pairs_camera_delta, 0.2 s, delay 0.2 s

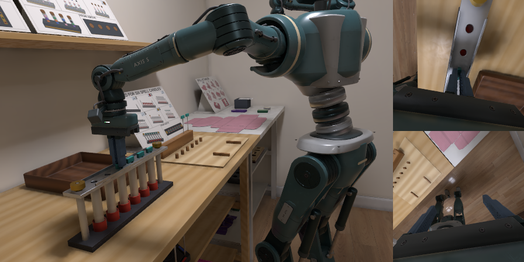R 375 -381 1347, 5 97 23, 80 -18 58, 110. L -196 77 732, 6 97 23, -91 -4 40, 7. Base. Camera 377, -5 -97 -23

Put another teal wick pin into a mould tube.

R: position x=+0 y=+0 z=+0 | L: position x=+0 y=+1 z=-2 rotation rx=+0.0 ry=+0.0 rz=-0.1 grip=-7 | base forward=+0 left=+0 turn_left=+0.0
